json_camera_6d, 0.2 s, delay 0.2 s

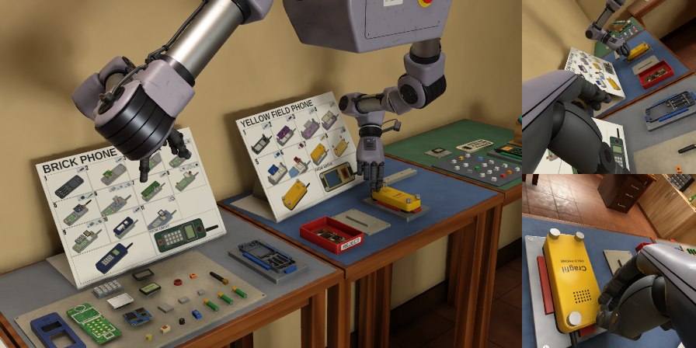R 330 32 1851, 4 93 37, -10 37 -92, 6, tips 14 36 124, 21 58 126, 5 56 125, -11 40 63, -27 38 57. L -209 -20 1387, 16 88 45, -64 45 -63, 96, tips 15 12 123, 26 -105 124, 5 -106 125, -16 -106 122, -40 -102 103. Base. Camera 767, -3 -93 -36
{"right": {"position": [0.330, 0.032, 1.851], "rotation": [0.995, 0.002, -0.102, -0.095, 0.369, -0.924], "gripper": 0.006, "thumb": [0.014, 0.036, 0.124], "index": [0.021, 0.058, 0.126], "middle": [0.005, 0.056, 0.125], "ring": [-0.011, 0.040, 0.063], "little": [-0.027, 0.038, 0.057]}, "left": {"position": [-0.209, -0.020, 1.387], "rotation": [0.752, 0.187, -0.632, -0.639, 0.446, -0.627], "gripper": 0.096, "thumb": [0.015, 0.012, 0.123], "index": [0.026, -0.105, 0.124], "middle": [0.005, -0.106, 0.125], "ring": [-0.016, -0.106, 0.122], "little": [-0.040, -0.102, 0.103]}, "base": [0.000, 0.000, 0.000]}

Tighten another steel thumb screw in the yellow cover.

{"right": {"position": [0.329, 0.031, 1.850], "rotation": [0.549, 0.286, -0.785, -0.835, 0.223, -0.502], "gripper": 0.000, "thumb": [0.017, 0.048, 0.121], "index": [0.020, 0.050, 0.124], "middle": [0.005, 0.051, 0.123], "ring": [-0.011, 0.040, 0.059], "little": [-0.027, 0.038, 0.055]}, "left": {"position": [-0.208, -0.020, 1.388], "rotation": [0.752, 0.187, -0.632, -0.639, 0.446, -0.627], "gripper": 0.096, "thumb": [0.015, 0.012, 0.123], "index": [0.026, -0.105, 0.124], "middle": [0.005, -0.106, 0.125], "ring": [-0.016, -0.106, 0.122], "little": [-0.040, -0.102, 0.103]}, "base": [0.000, 0.000, 0.000]}
